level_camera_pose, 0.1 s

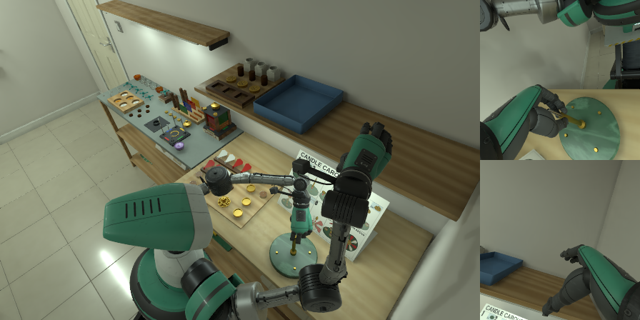R 227 456 481, 18 64 75, 58 -68 45, 96, tips 15 -12 123, 21 106 124, 4 106 125, -13 107 122, -28 104 102. L 125 976 558, -3 100 0, 10 0 99, 5, tips 17 -36 124, 24 -55 125, 6 -55 124, -10 -42 56, -22 -41 51. Base. Camera 1133, -6 70 71, 100 9 0
R557614370518564575558432545096t500500500i500500500m500500500r500500500l500500500 L531744390497600500510500599005t500500500i500500500m500500500r500500500l500500500 B500500500

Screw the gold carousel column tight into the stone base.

L531744390497600501514500599000t498486495i498508497m500507497
